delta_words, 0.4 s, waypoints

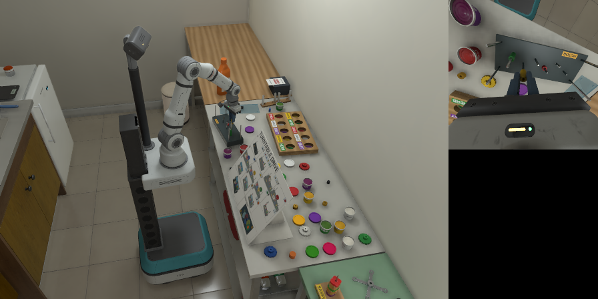R 64 1322 1732, 1 100 1, -61 0 79, 14. Base. Camera 1462, 1 67 74, 100 -1 0

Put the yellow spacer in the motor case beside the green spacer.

R down 45 close 4
